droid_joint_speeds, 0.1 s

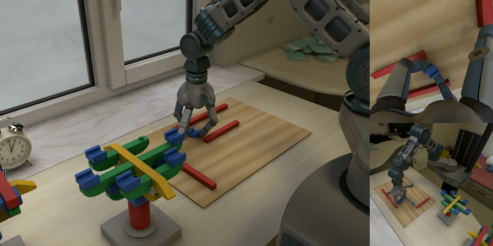R joints 52 -61 47 92 0 41 -13, 589 -58 28, 0 0 -100, 92 39 0, 25, tips 0 -22 157, 124 0 138, 0 22 158, -123 0 139. Torso joints 590. Base. Camera -33 565 568, 63 -59 -51, -68 -73 1

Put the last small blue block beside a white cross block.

[0.00, 0.00, 0.00, 0.00, 0.00, 0.00, 0.00, 0.94, 0.000, 0.013, -0.003, -0.012, 0.000, 0.002, 0.000, -0.011, -0.004, 0.020, 0.000, 0.009, 0.000, 0.000, 0.000, 0.00]
